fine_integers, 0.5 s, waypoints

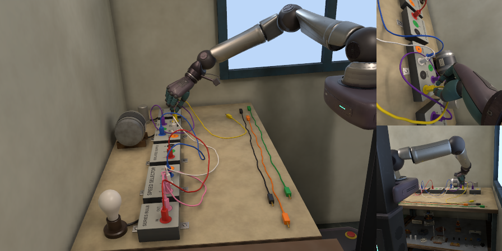R 650 -305 92, 34 -19 -92, 72 68 13, 0, tips 15 36 124, 16 57 125, 6 44 74, -10 40 66, -21 39 59. Base. Camera 600 985 580, 0 -92 -40, -100 3 -8
64951,-30464,9165,11129,25073,-479,0,1519,3577,12421,1594,5717,12505,611,4372,7403,-961,3980,6599,-2097,3921,5947,0,0,0

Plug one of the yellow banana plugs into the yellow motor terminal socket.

64544,-30650,8165,11126,25064,-455,9,1786,6522,11087,2125,2964,11084,613,4381,7003,-960,3998,6267,-2097,3921,5647,47,-14,6
